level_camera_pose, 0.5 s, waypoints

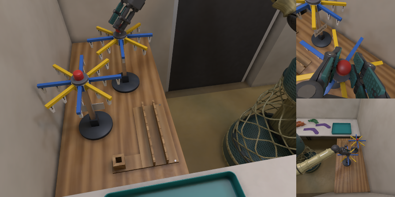R -124 430 769, -58 74 -34, -51 0 86, 30. Base. Camera 1497, 0 76 65, 100 0 0
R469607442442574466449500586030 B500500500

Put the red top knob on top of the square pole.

R469611442442574465449500586021
